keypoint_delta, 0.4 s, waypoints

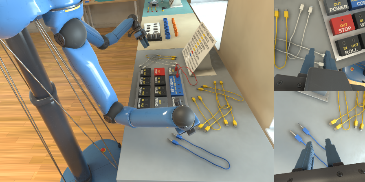R 165 662 586, 22 83 51, 90 -38 23, 30. L 18 627 1420, 41 87 -26, -50 -3 -87, 25. Base. Camera 807, -6 60 80, 100 9 0

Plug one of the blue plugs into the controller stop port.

R499499501500500499500500499 L499500501 B500498507
